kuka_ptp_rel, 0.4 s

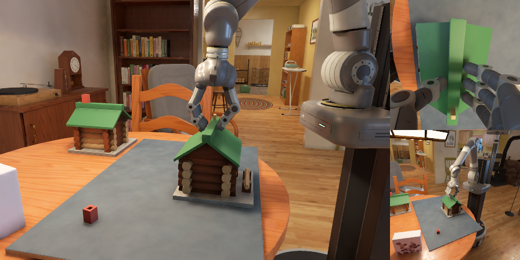R joints -5 8 4 126 -16 51 12, 474 60 213, 5 -1 -100, 97 -24 5, 27, tips 0 -26 175, 30 24 178, 0 24 178, -30 24 178. Torso joints 731. Base. Camera 566 832 404, -6 -96 -27, -100 5 2

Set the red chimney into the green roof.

PTP_REL {A1 -0.84, A2 -0.10, A3 0.43, A4 -6.48, A5 -2.27, A6 7.82, A7 -0.81}
GRIP(29.2)
